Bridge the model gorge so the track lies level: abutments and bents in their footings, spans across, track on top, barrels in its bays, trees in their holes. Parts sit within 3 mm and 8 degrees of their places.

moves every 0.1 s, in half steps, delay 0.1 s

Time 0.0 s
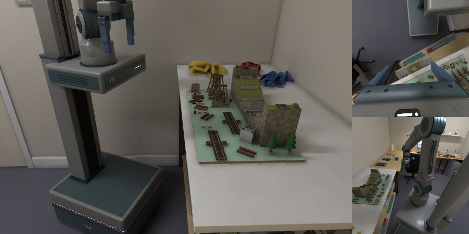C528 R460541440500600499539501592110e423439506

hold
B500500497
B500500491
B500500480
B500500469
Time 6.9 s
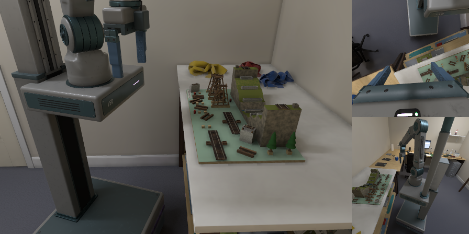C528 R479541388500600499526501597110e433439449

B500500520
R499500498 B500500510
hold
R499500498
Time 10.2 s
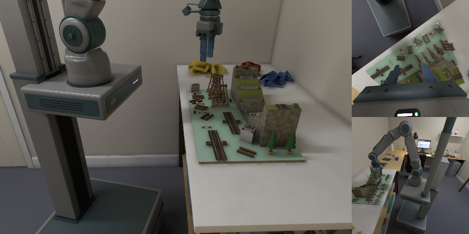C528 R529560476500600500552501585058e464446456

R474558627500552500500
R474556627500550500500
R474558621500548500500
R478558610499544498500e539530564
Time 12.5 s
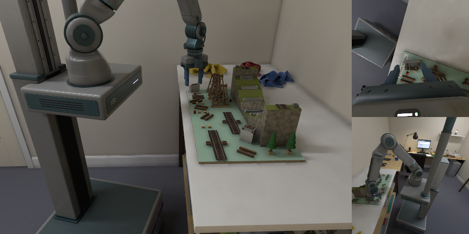C528 R523600514500600500589500545058e489466485

R504522502
hold
R500502500
R500500500500500500480
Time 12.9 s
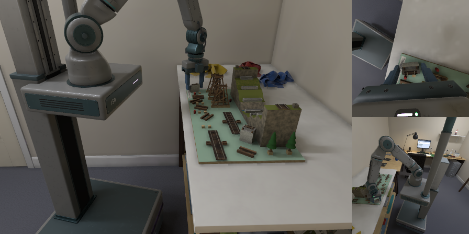C528 R523603515501600501590499544058e490468486

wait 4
R500500500500500500492
hold
hold
R500490500
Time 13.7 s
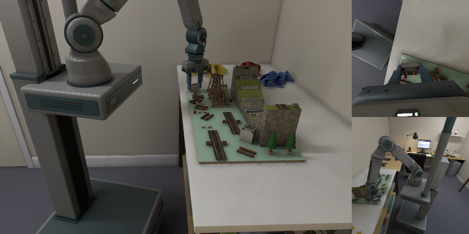C528 R523603515500600501590499544043e490468486

R502474499500496500500
R512446496500482500500
R524420491500468500500
R536402487500448500500
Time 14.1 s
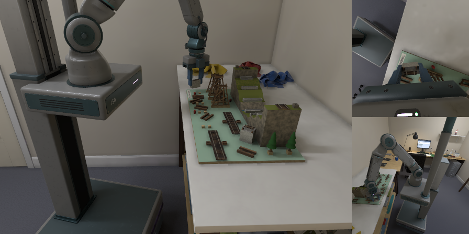C528 R525593514501600501584499554043e487463481

R545396482500434500500e479468427
R550398480500424500500
R555404479500422500500
R553430480500422500500
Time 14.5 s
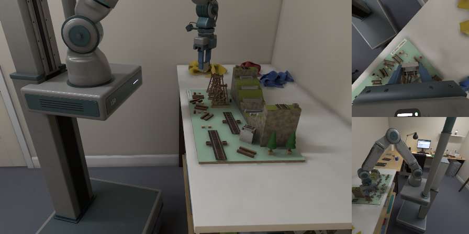C528 R535572510501600501547499588043e483457467

R552458481500422500500
R552484478500422500500
R552494478500422500500
R552500478500422500500
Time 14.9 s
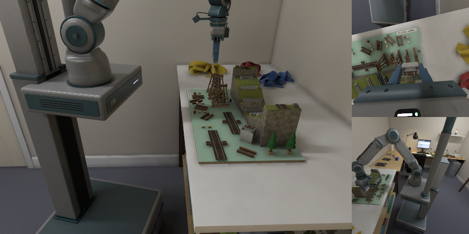C528 R546567506500600500494500600043e488460460

R553502480502422499500
R553502480502422499500
R550500480500422497500e536536465
R550500480499422498500
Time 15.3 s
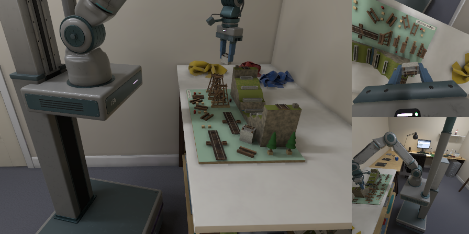C528 R557567502501600501442500581043e495467453

R552500478500422500500
R552500478500422500500
R550500480502422499500
R550500480500424497500
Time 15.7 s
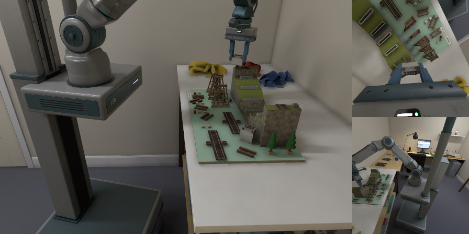C528 R567567497500600501408500538043e502476447

R547502482500428497500
R537508485502444499500
R524520491500462500500
R512540496499482498500
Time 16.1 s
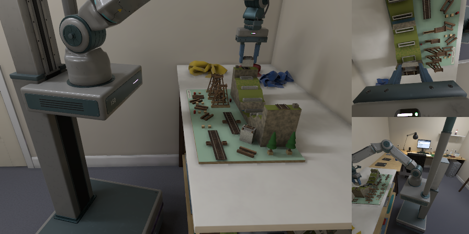C528 R575569494500600501400500498043e506483445

R503554500499494498500e516530495
R499546498e512524493
R500526497e507514497
R500508500e503504500
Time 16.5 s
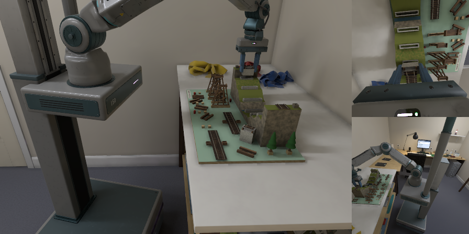C528 R576577494501600501400501496043e509488444

Re501500502
hold
hold
R498500501
R498502504
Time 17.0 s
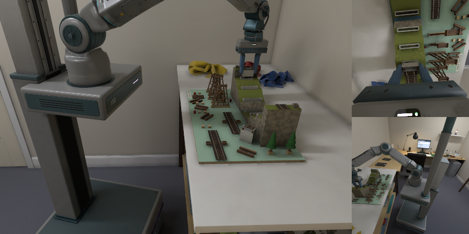C528 R576578494501600501400501496043e509488444

R498506504
R500510503
R500514500
R500514500
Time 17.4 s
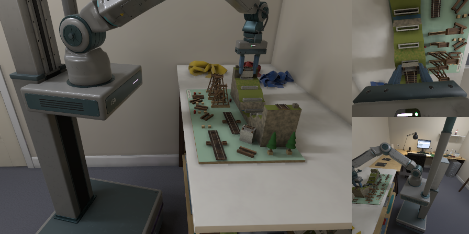C528 R575580494501600501400501496043e510489445

R500510500
hold
hold
R499502498500500500514
R499502498500500500509
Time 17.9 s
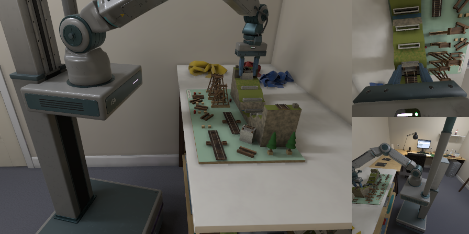C528 R575581495501600501400501496043e510489445

hold
hold
R500498500
R500488500
R500474500
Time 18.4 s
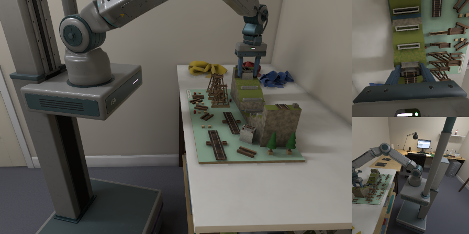C528 R575581494501600501400501496052e510489445

R498458491502502499500
R495450478504506499500
R488464448508514501500
R481484415513522500503
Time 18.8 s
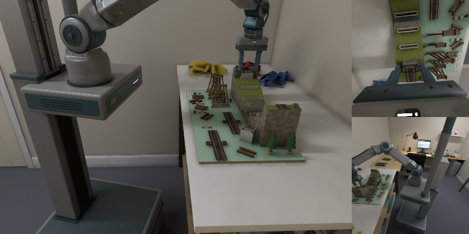C528 R575573492501600502400501499052e506483440

R476496391516526500500
R474496382517528499495e445478400
R474498379519530498500
R475500376519530498500
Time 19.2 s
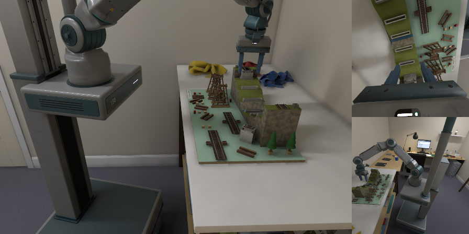C528 R570572469503599513402501518050e495478421

R473500375517530496500
R475500376516530495500
R476498378518528493500
R476498378518528493500e429510421
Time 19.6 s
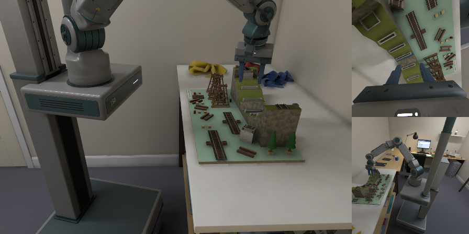C528 R564572444511597524408501538050e481477404

R478498374515530493500e427514425
R477500380514528491500
R482504401512524493500
R486510426509518495500
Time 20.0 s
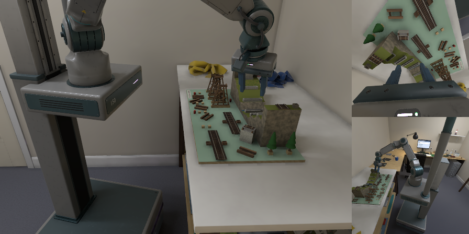C528 R560571419522593531417501556050e467480391

R494510458505510496500
R497510484
hold
R500502500
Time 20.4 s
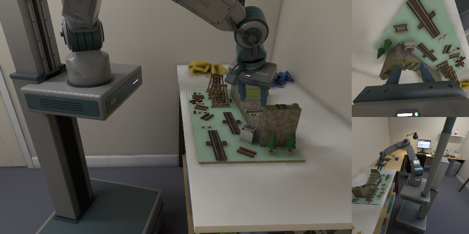C528 R558573411526591533421501561050e464482388

hold
hold
R498506501500500500497
R498512501
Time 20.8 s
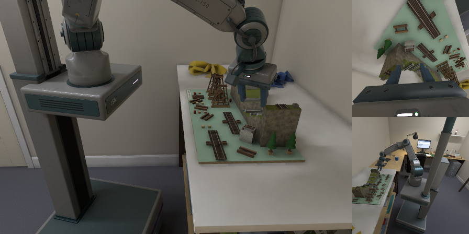C528 R558574411526591532421501561047e464482388

R498526501
R500540500497498500500
R500550500
R500552500
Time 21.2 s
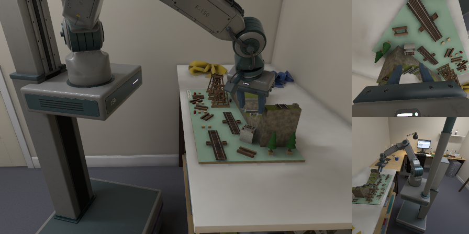C528 R558581411526591532420501560047e466485387

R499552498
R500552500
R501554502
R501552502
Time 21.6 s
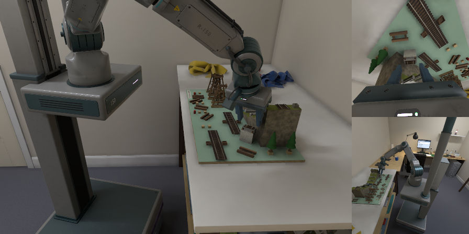C528 R558592411526591532420501560047e470490385

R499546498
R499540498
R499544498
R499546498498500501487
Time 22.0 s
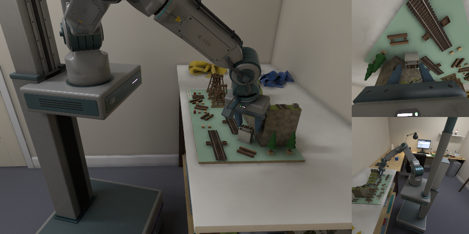C528 R558595411526591533420501560047e471493384

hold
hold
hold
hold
